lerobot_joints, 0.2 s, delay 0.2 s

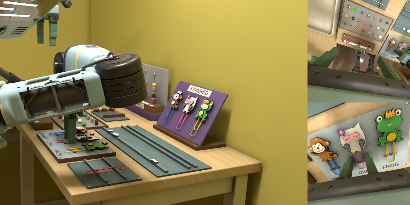R joints 144 36 -92 129 -74 88 -78, 383 -116 14, 1 0 -100, -17 -99 0, 31. L joints 168 38 -84 96 128 -115 68, 425 193 264, 0 0 -100, 0 -100 0, 110. Torso joints 236. Base. Camera -38 -1115 346, 57 80 -20, 82 -57 5
{"right_j1.pos": 144.5, "right_j2.pos": 36.4, "right_j3.pos": -91.7, "right_j4.pos": 129.4, "right_j5.pos": -74.2, "right_j6.pos": 87.6, "right_j7.pos": -77.6, "right_grip.pos": 29, "left_j1.pos": 167.8, "left_j2.pos": 38.4, "left_j3.pos": -84.0, "left_j4.pos": 96.1, "left_j5.pos": 128.1, "left_j6.pos": -115.0, "left_j7.pos": 68.4, "left_grip.pos": 100, "t1.pos": 236.4, "forward.pos": 0.0, "left.pos": 0.0, "turn_left.pos": 0.0}

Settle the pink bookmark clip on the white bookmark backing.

{"right_j1.pos": 144.4, "right_j2.pos": 36.4, "right_j3.pos": -91.7, "right_j4.pos": 129.4, "right_j5.pos": -74.2, "right_j6.pos": 87.6, "right_j7.pos": -77.6, "right_grip.pos": 17, "left_j1.pos": 167.8, "left_j2.pos": 38.4, "left_j3.pos": -84.0, "left_j4.pos": 96.2, "left_j5.pos": 128.1, "left_j6.pos": -115.0, "left_j7.pos": 68.4, "left_grip.pos": 100, "t1.pos": 236.4, "forward.pos": 0.1, "left.pos": 0.1, "turn_left.pos": 0.0}
